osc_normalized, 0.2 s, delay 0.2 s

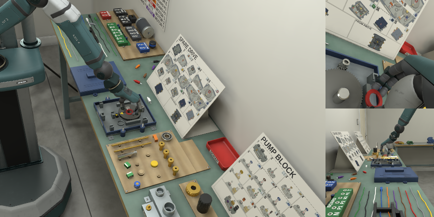R 335 512 70, 0 1 -100, 51 86 1, 27, tips 15 24 124, 24 66 125, 6 66 125. Base. Camera 1366 91 1109, -65 36 -67, 39 91 12

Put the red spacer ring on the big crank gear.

[-0.052, 0.011, -0.028, -0.003, 0.002, 0.011, 0.75, 0.000, -0.020, 0.005, 0.000, 0.000, 0.000, 0.000, 0.007, 0.006, 0.000, 0.000, 0.000]
